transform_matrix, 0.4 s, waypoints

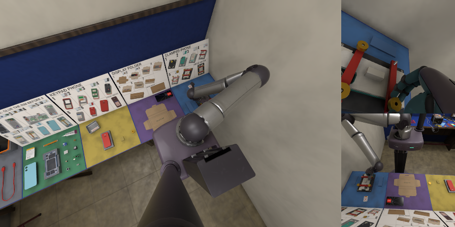R 294 -281 63, 0 -4 -100, -24 -97 4, 18, tips 14 29 124, 24 62 125, 6 63 125, -10 43 56, -22 42 51. Base. Camera -7 130 931, 33 -14 -93, -39 -92 0
matrix: 0.970 -0.242 -0.005 0.294 -0.242 -0.970 -0.037 -0.281 0.004 0.037 -0.999 0.063; gripper: 0.018; thumb: 0.014 0.029 0.124; index: 0.024 0.062 0.125; middle: 0.006 0.063 0.125; ring: -0.010 0.043 0.056; little: -0.022 0.042 0.051
base: 0.000 0.000 0.000

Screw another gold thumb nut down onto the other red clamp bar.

matrix: 0.893 -0.450 -0.024 0.293 -0.450 -0.892 -0.030 -0.279 -0.008 0.037 -0.999 0.059; gripper: 0.003; thumb: 0.016 0.041 0.121; index: 0.024 0.057 0.124; middle: 0.005 0.056 0.122; ring: -0.011 0.042 0.056; little: -0.021 0.041 0.052
